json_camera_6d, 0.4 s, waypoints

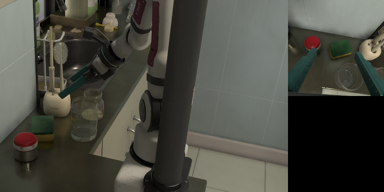R -199 -28 1162, -75 48 44, 18 -49 85, 80. Camera 728, 8 -88 -47
{"arm": {"position": [-0.199, -0.028, 1.162], "rotation": [-0.630, -0.724, -0.281, 0.184, -0.492, 0.851], "gripper": 0.080}}

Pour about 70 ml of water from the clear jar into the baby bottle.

{"arm": {"position": [-0.135, -0.003, 1.215], "rotation": [-0.522, -0.770, -0.367, 0.093, -0.480, 0.872], "gripper": 0.080}}
